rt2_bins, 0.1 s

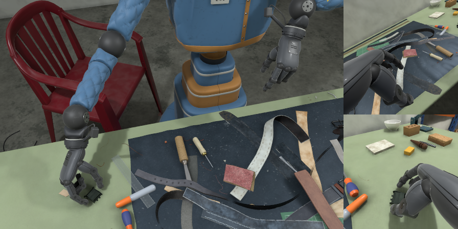R 630 -584 19, 43 40 -81, 57 -81 -9, 27, tips 17 15 123, 26 74 124, 6 44 74, -13 41 66. L 460 1 182, -12 -32 -94, -97 22 4, 45, tips 17 -5 124, 27 -88 125, 6 -44 75, -13 -40 67. Camera 1084 -437 813, -65 14 -75, 23 97 -2

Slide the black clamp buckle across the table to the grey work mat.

0 129 128 126 128 128 128 175 128 128 128 128 128 128 128 128 128 128 128 128 128 128 128 128 128 128 136 128 128 128 128 128 128 128 128 128 128 128 128
